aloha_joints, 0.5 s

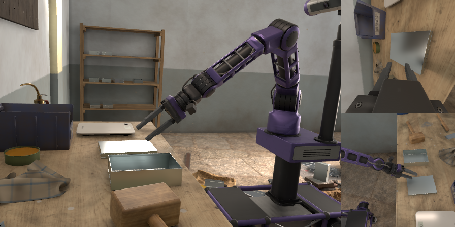R joints -49 41 -33 94 -25 3 144, 688 244 74, 78 4 -63, -63 -3 -78, 38. Torso joints 57. Camera 838 1155 317, -24 -95 -19, -97 24 6
[-0.862, 0.712, -0.578, 1.641, -0.435, 0.056, 2.513, 0.47, 0.057]

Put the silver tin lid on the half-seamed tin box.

[-1.005, 0.871, -0.884, 1.741, -0.309, -0.280, 2.555, 0.47, 0.057]
